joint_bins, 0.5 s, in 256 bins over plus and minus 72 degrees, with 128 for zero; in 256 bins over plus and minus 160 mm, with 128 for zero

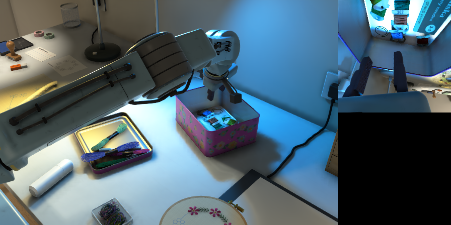R joints 16 76 48 52 -56 61 -89, 789 63 96, 20 25 -95, -98 1 -21, 41. Torso joints 532. Camera 68 -511 684, 56 59 -58, 72 -70 -2

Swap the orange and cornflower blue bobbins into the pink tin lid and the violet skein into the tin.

126 133 128 126 133 127 137 145 128
